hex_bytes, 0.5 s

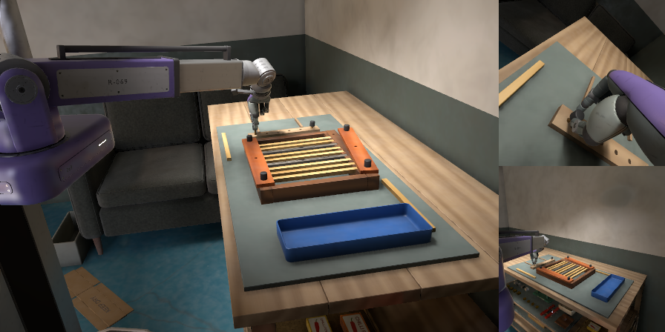R -14 453 1343, -2 100 0, -13 0 99, 0, tips 15 36 121, 16 62 122, 7 32 70, -8 29 65, -17 31 57. Base. Camera 521, -3 41 91, 100 7 0

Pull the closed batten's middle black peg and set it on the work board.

7F27FF87680A81F801FFF800800800800800800800800800800800800800800800800800800
